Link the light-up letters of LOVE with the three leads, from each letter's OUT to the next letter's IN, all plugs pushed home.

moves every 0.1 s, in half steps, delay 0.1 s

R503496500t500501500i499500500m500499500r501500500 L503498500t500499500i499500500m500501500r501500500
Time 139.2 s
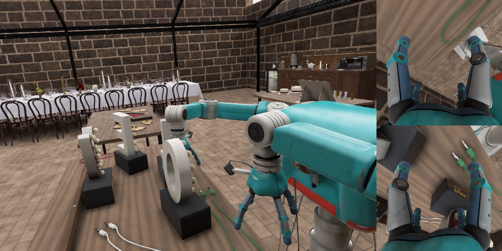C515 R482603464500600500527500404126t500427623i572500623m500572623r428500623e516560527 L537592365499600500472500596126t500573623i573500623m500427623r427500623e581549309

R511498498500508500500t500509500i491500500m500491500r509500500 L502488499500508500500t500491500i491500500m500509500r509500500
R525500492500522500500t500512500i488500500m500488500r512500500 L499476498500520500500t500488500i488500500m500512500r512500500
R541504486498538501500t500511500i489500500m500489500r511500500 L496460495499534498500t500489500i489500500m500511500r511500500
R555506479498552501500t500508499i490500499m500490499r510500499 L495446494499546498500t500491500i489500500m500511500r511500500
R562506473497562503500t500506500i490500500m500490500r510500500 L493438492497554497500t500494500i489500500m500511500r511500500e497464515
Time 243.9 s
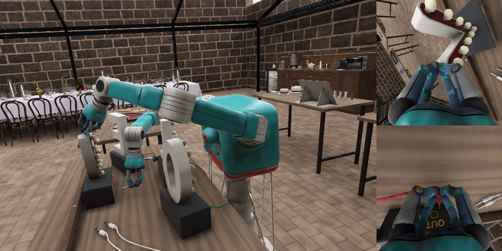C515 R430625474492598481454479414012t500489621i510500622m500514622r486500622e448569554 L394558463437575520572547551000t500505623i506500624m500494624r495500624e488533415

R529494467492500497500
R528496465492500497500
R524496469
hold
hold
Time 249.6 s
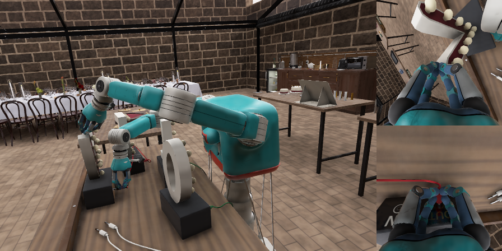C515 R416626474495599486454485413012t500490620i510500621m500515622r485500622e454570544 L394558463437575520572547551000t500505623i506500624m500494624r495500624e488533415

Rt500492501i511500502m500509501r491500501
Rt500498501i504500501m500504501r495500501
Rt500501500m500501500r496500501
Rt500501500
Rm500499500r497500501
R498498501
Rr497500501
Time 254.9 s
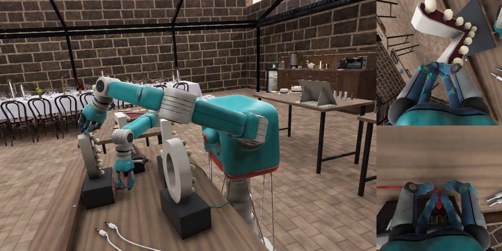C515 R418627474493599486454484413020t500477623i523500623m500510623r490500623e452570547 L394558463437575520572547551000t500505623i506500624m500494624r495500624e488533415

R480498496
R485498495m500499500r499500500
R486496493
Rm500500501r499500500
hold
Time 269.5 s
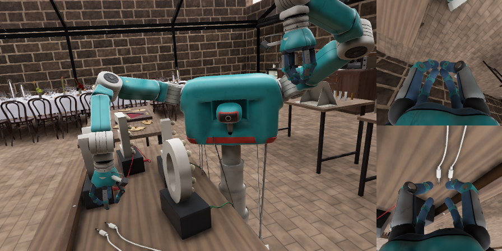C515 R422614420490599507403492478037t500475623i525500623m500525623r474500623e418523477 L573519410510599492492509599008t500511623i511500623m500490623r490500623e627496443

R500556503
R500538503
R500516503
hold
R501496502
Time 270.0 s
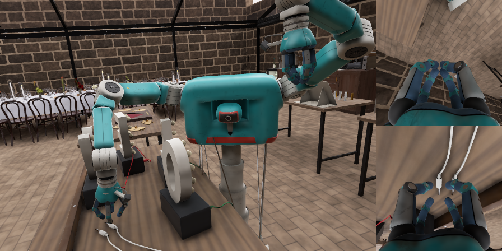C515 R422624420490599507403492478037t500475623i525500623m500525623r474500623e418529475 L573519410509599492492509599008t500511623i511500623m500490623r490500623e627496443

hold
hold
R503514500501502502500
R507532499
R508538501500502500500
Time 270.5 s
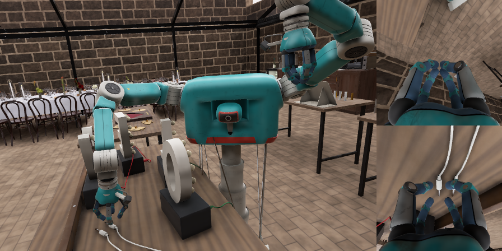C515 R423627420489599507403491479037t500475623i525500623m500525623r474500623e419531474 L573519410509599492492509599008t500511623i511500623m500490623r490500623e627496443

R504534502
R501528502
R501522502
R501512502
hold
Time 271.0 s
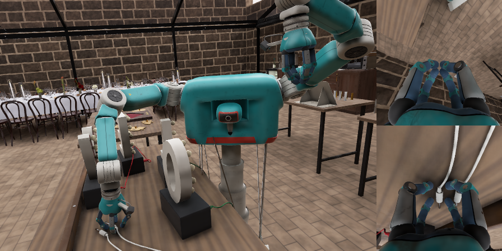C515 R424634420490599507403491479036t500476623i524500623m500525623r474500623e420536472 L573519410509599492492509599008t500511623i511500623m500490623r490500623e627496443

hold
hold
Rt500504500i496500500m500496500r505500500
R498502504
Rm500495500
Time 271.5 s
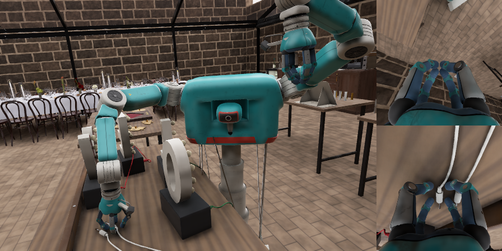C515 R424634420490599507403492479032t500478623i522500623m500523623r477500623e420536473 L573519410509599492492509599008t500511623i511500623m500490623r490500623e627496443

R498500504t500504500i496500500m500495500r505500500
Ri496500501m500495500r505500500
Rt500503501m500495500
Rt500504501i496500501m500495500r505500500
Rt500504500i495500500m500495500r505500500
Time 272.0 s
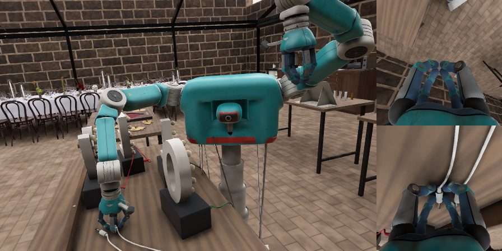C515 R424634420490599507403491479022t500482623i518500623m500518623r482500623e420536473 L573519410509599492492509599008t500511623i511500623m500490623r490500623e627496443

Rt500505500i495500500m500499500r501500500
Rt500505500i495500500
Rt500505500i495500500m500501499r499500499
Rt500502499i496500498m500493498r507500498
R498494504t500508495i487500492m500483492r516500492
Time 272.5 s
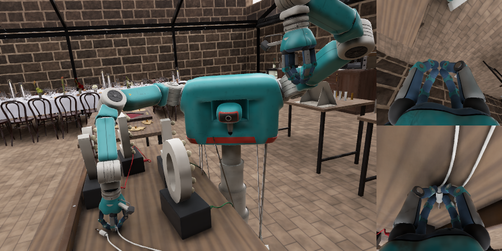C515 R424634420490599507403491479016t500488624i513500624m500517623r483500623e420536473 L573519410509599492492509599008t500511623i511500623m500490623r490500623e627496443

R498484504t500514491i479500486m500475486r524500487e503486500
R500470503t500513492i480500488m500478488r521500488
R501462502t500510494i484500491m500482490r518500490
R500462500
R500468500
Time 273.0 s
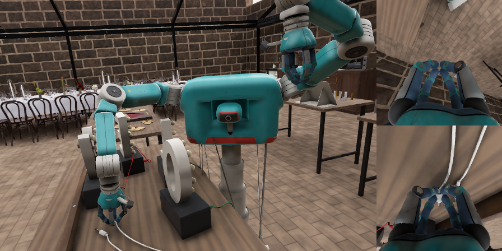C515 R424628420490599507403491479012t500489622i511500622m500515623r485500623e420532473 L573519410509599492492509599008t500511623i511500623m500490623r490500623e627496443

R501476502
R500484503
hold
hold
R501496502
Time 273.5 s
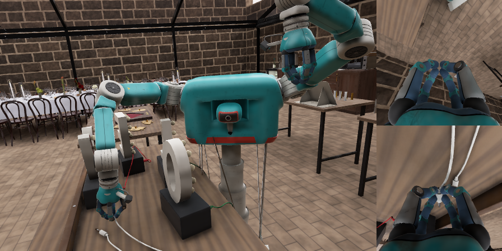C515 R423624420490599507403491479012t500489622i511500622m500515623r485500623e419529475 L573519410510599492492509599008t500511623i511500623m500490623r490500623e627496443

hold
R501494504 L498500504t500496500i495500500m500504500r504500500
R506488519500494500500 L494518508500492500500t500495500r505500500e501498502
R510480539500488500500 L486538512502484499500i494500500m500505500e501494504
R517472562498482501500 L477558520506474498500t500495500i494500499m500505500r506500500e494488505
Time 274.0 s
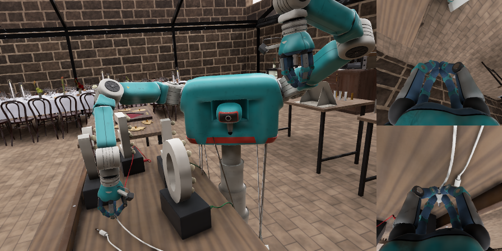C515 R425622424489599507404491475012t500489622i511500622m500515623r485500623e417526477 L571524411510599493486508599003t500508624i508500624m500492624r492500624e627496444

R521466582498476501500 L464572526509464498500t500498499i496500498m500503498r504500498e480486504
R526472594498474501500e461466562 L451576526512454495500t500495497i491500495m500507496r508500496e462498493
R530480599500472503500e463478564 L438570527516446497500t500494497i491500495m500508496r509500495e447514482
R540486595500472503500 L426556524520442499500i491500496e436520478
R553492589498474501500e477498541 L420540521520440499500
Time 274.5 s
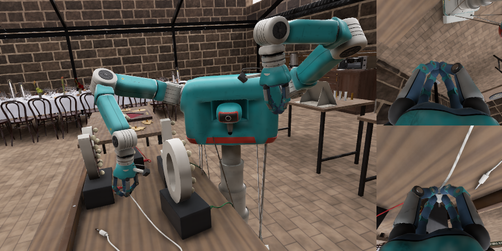C515 R431616446486599502412488454012t500489622i511500622m500515623r485500623e409518490 L559542417513599509449498586001t500507624i507500624m500493624r493500624e619495442

R571494573497478503500e489508515 L412524518520440501500
R584496557497484503500 L405514516524442506500r508500496
R596496538497488503500 L404508511523442509500
R602494526498492504500 L407506509525442510500
R602494520498494504500 L406504510523444514500
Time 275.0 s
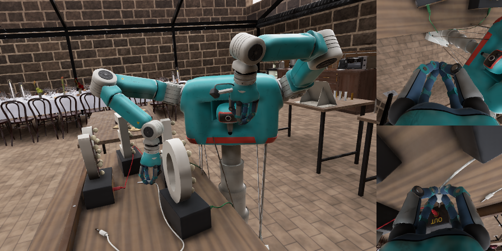C515 R453616461483598496421484441012t500489622i511500622m500515623r485500623e409518490 L533548421496594534412481543001t500507624i507500625m500493624r493500624e600502438

R602496518497496503500e572508415 L404504511523444517500t500495497
R602498520495494504500 L404504514520442520500i492500496
R602498520495492504500 L404504514517442520500
R601500516496488501500 L402502515513442518500m500507496r507500496
R601502510496482501500 L402504518509442516500
